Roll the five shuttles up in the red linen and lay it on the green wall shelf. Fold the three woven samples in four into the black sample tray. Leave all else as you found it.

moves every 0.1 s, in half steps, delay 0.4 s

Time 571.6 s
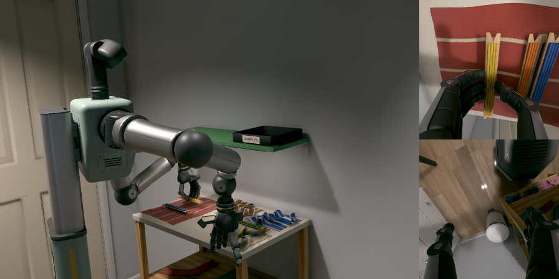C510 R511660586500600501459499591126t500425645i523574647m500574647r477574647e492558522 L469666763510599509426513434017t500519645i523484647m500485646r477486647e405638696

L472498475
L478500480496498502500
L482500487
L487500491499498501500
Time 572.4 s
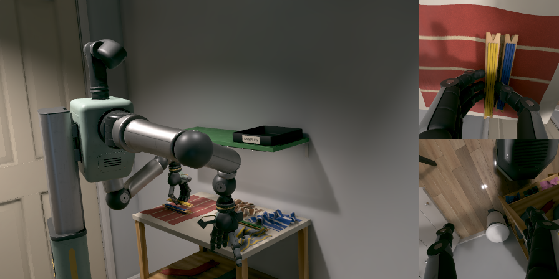C510 R511660586500600501459499591126t500425645i523574647m500574647r477574647e492558522 L458666752505600505427507432017t500519645i523484647m500485646r477486647e399639686

L496502499
L496504499499502501500
L496504499
L499504499499502501500
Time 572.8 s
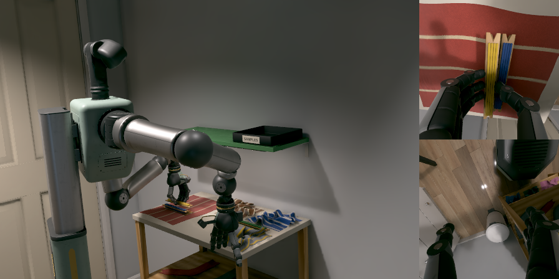C510 R511660586500600501459499591126t500425645i523574647m500574647r477574647e492558522 L457666751504600504427506432017t500519645i523484647m500485646r477486647e399639686

L499504499
L497502500
hold
hold
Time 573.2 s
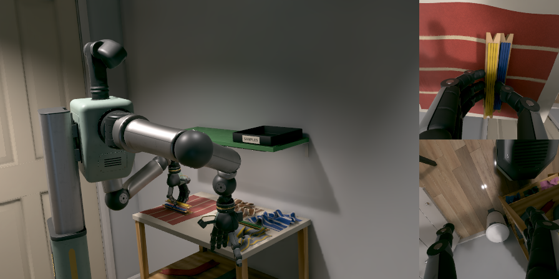C510 R511660586500600501459499591126t500425645i523574647m500574647r477574647e492558522 L457667751503600503426505433017t500519645i523484647m500485646r477486647e399639687

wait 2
Lt500494498i500503499m500502499r500504499
Lt500498500i500501500m500501500r500501500
Lt500501500i500499500m500499500r500499500
hold
Lt500501500i500499500m500499500r500499500
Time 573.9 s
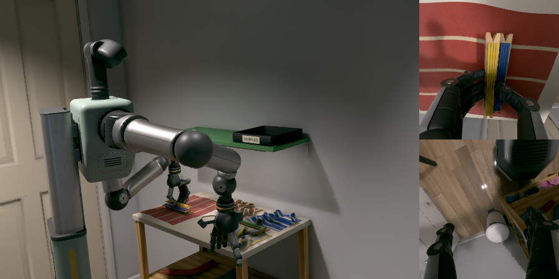C510 R511660586500600501459499591126t500425645i523574647m500574647r477574647e492558522 L457667751503600503426504433017t500519645i523484647m500485646r477486647e399639686

Lt500502500i500499500m500499500r500499500
Lt500504500i500497500m500497500r500497500
Lt500508500i500493500m500494500r500492500
Lt500509500m500494500
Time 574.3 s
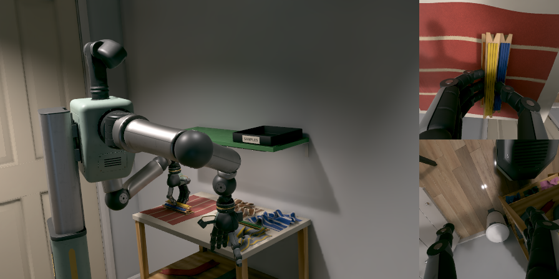C510 R511660586500600501459499591126t500425645i523574647m500574647r477574647e492558522 L457667751503600503426505433019t500519645i523483647m500483646r477484647e399639687

Lt500508500
Lt500506500
hold
Lt500499500
